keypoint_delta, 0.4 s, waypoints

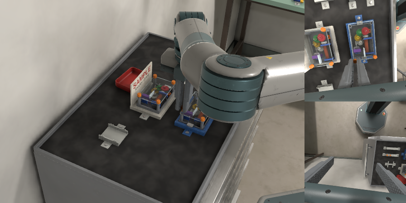R 431 442 1354, 0 100 0, -53 0 -85, 128. L 107 785 882, 0 100 0, 89 0 -45, 10. Base. Camera 858, 2 66 75, 100 -3 0

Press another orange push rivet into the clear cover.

R500500500500500500500500500 L500523499490500505508500496 B500500500
